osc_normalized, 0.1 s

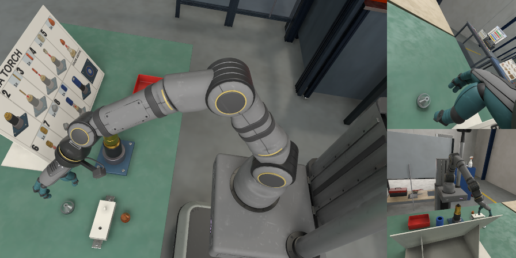R 578 90 101, 1 -1 -100, 83 56 0, 52, tips 13 7 104, 18 71 105, 3 72 105. Base. Camera 304 345 815, -5 -57 -82, -99 -9 12

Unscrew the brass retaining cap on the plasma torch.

[-0.015, -0.083, 0.128, 0.003, 0.004, -0.079, -0.30, 0.000, 0.000, 0.000, 0.000, 0.000, 0.000, 0.000, 0.000, 0.000, 0.000, 0.000, 0.000]
